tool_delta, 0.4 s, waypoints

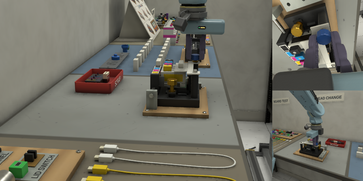R 137 182 981, 0 100 0, 98 0 -22, 20. Base. Camera 1141, 0 27 96, 100 1 0

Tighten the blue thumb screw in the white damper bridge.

R509501500500500595490 B500499500
